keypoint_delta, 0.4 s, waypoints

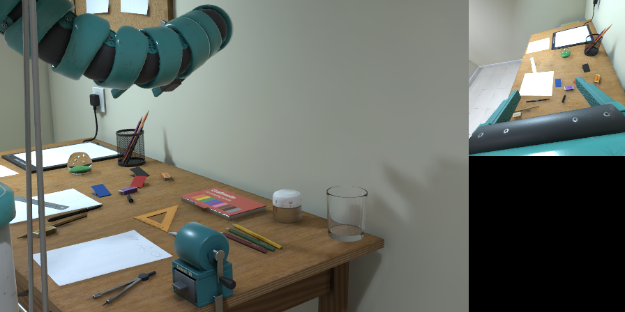R -216 183 1356, -69 54 48, 62 10 78, 110. Camera 454, 0 24 97, 100 2 0

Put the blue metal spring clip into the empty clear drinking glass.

R485511512525513521489509471
